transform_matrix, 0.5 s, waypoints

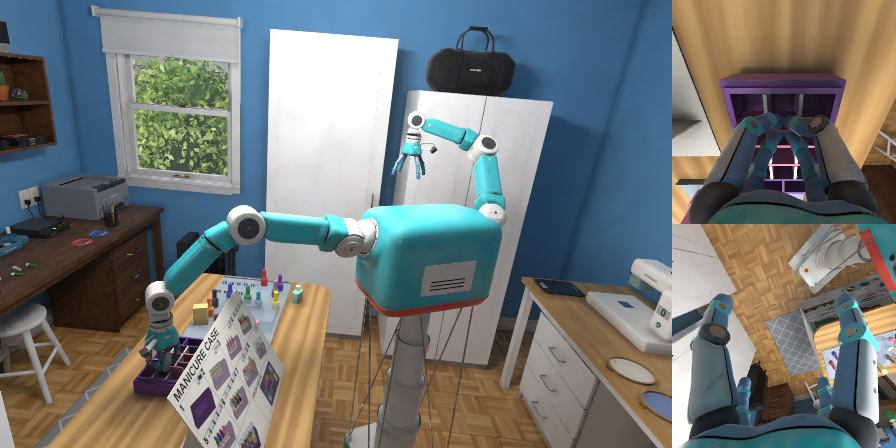R 394 -141 523, 0 0 -100, 0 100 0, 126, tips 0 -73 123, 72 0 123, 0 72 123, -72 0 123. L -2 816 64, -2 1 -100, -34 94 2, 4, tips 0 8 122, 8 0 123, 0 -9 122, -9 0 122. Base. Camera -978 747 824, 87 -37 -33, -36 -93 8
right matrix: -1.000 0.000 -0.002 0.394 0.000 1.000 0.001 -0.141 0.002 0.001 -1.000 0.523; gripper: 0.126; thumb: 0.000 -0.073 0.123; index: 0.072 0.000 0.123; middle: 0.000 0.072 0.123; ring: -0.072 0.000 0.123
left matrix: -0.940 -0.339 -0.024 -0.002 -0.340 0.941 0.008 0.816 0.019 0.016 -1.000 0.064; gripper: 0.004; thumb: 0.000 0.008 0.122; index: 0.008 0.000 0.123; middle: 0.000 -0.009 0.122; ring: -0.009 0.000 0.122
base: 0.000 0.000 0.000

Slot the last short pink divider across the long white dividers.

right matrix: -1.000 0.000 -0.003 0.394 0.000 1.000 0.001 -0.141 0.003 0.001 -1.000 0.523
left matrix: -0.940 -0.339 -0.024 -0.001 -0.340 0.940 0.008 0.816 0.020 0.016 -1.000 0.055; gripper: 0.000; thumb: 0.000 0.006 0.121; index: 0.004 0.000 0.121; middle: 0.000 -0.005 0.120; ring: -0.005 0.000 0.120
